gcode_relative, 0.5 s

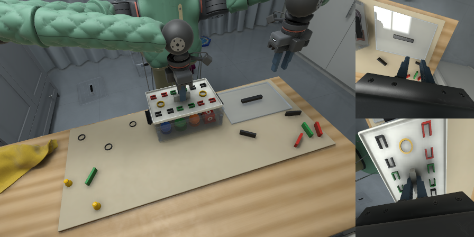R 618 -49 138, 0 0 -100, 100 8 0, 11. L 613 301 182, 0 -1 -100, -8 100 -1, 28. Camera 1120 -127 587, -66 7 -74, 19 98 -8

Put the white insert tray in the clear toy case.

T1 G91 G1 X-6.4 Y5.0 Z-9.1 A0.0 B0.0 C0.0 S6.9
T2 G91 G1 X0.0 Y0.1 Z0.0
